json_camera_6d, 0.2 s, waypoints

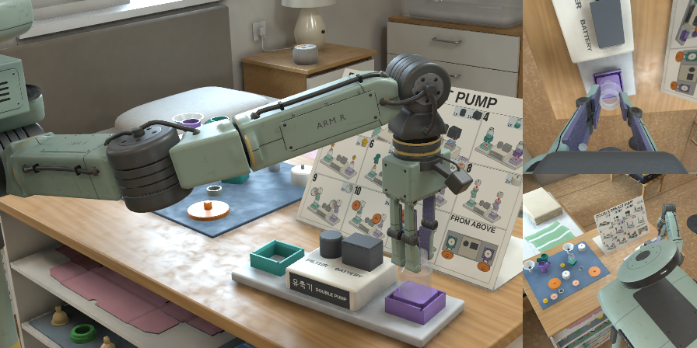R 218 109 1151, 7 93 37, 77 -28 57, 30. Base. Camera 634, -5 -93 -35
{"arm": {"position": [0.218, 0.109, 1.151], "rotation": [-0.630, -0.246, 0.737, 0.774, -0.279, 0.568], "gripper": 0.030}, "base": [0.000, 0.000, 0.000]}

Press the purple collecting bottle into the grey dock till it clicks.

{"arm": {"position": [0.218, 0.107, 1.150], "rotation": [-0.629, -0.243, 0.738, 0.775, -0.272, 0.571], "gripper": 0.046}, "base": [0.000, 0.000, 0.000]}
